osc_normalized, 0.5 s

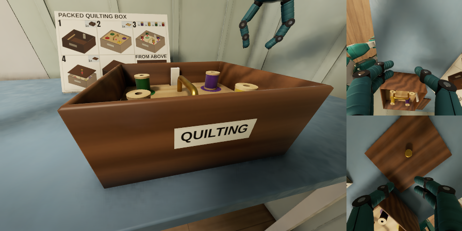R 440 -442 166, 6 -6 -100, -78 -63 -1, 42, tips 0 -30 146, 12 29 146, -12 29 147. L 434 187 190, -5 -26 -96, 99 -16 0, 44, tips 0 31 146, 12 -30 147, -12 -30 147. Base. Head -25 32. Camera 180 -38 159, 77 -37 -52, -43 -90 0

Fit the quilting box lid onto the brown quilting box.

[0.057, -0.281, 0.000, 0.057, 0.027, -0.772, 0.33, 0.000, 0.000, 0.000, 0.000, 0.000, 0.000, 0.000, 0.000, 0.000, 0.000, 0.000, 0.000, 0.000, 0.000, 0.000, 0.31, 0.000, 0.000, 0.000, 0.000, 0.000, 0.000, 0.000, 0.000, 0.000, 0.000, 0.000, 0.000, 0.000, 0.000]
